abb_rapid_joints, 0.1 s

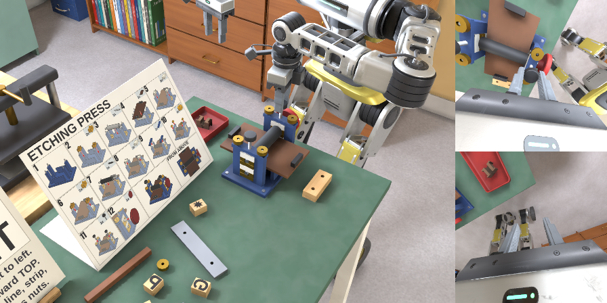R joints 132 66 -116 133 -69 89 -117, 304 -235 1042, 0 0 -100, 0 -100 0, 48. L joints 97 32 -88 118 -82 92 -162, 351 77 1000, 0 0 -100, -93 -38 0, 28. Torso joints 407. Base. Camera 1111 743 1761, -48 -55 -68, -75 66 0
T_ROB_R: MoveAbsJ [132.3,65.6,-115.5,133.1,-68.5,88.7,-116.5], vmax, fine, tool0;
T_ROB_R: g_MoveTo 48.4;
T_ROB_L: MoveAbsJ [97.5,32.2,-88.4,117.9,-81.8,91.7,-162.0], vmax, fine, tool0;
T_ROB_L: g_MoveTo 28.0;
Set_torso [407.4];
Set_base [0.0,0.0,0.0];

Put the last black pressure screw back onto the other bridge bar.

T_ROB_R: MoveAbsJ [132.4,65.6,-115.4,133.1,-68.4,88.8,-116.5], vmax, fine, tool0;
T_ROB_L: MoveAbsJ [99.2,32.2,-90.1,118.0,-81.0,90.4,-137.1], vmax, fine, tool0;
T_ROB_L: g_MoveTo 43.0;
Set_base [0.1,0.0,0.0];
